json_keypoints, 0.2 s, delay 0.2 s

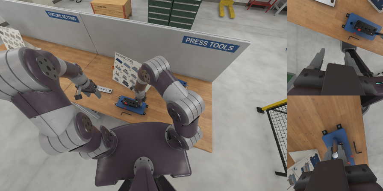R 365 -13 135, 0 -1 -100, -82 58 -1, 19. L 360 296 314, 1 0 -100, -25 -97 -1, 66. Base. Camera 9 -4 866, 50 -5 -86, -9 -100 0
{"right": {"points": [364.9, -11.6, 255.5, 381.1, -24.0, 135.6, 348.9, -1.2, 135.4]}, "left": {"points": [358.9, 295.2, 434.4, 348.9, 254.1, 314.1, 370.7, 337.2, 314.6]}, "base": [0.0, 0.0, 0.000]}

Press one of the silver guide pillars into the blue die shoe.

{"right": {"points": [363.9, -11.7, 229.7, 372.6, -18.4, 109.8, 356.3, -6.8, 109.6]}, "left": {"points": [358.0, 295.0, 434.6, 348.0, 254.0, 314.3, 369.8, 337.1, 314.9]}, "base": [0.0, -0.1, 0.000]}
